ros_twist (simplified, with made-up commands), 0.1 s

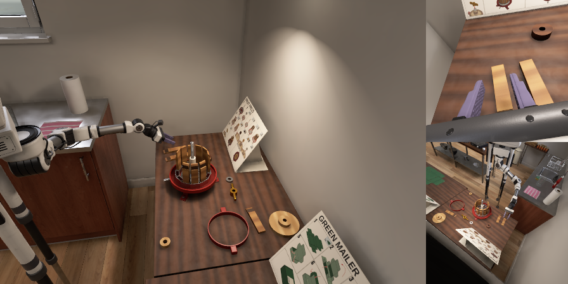R 908 191 859, 76 -26 -60, -32 -95 0, 44. Base. Camera 302 -956 1730, 52 64 -57, 79 -62 2

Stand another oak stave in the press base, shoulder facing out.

twist: {linear: {x: 0.003, y: -0.001, z: -0.023}, angular: {x: 0.00, y: 0.00, z: 0.00}}
gripper: {position: 0.044}
cmd_vel: {linear: {x: 0.000, y: 0.000}, angular: {z: 0.00}}
